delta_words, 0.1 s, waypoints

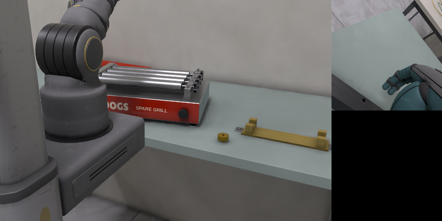R -320 303 1145, 28 96 -9, -87 29 39, 48, tips 13 9 105, 17 69 106, 4 70 105. Base. Camera 398, 0 36 93, 100 -1 0

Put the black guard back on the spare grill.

R down 35 away 1 tipnear 2 ccw 8 tipright 1t500500500i500500500m500500500 B500500500
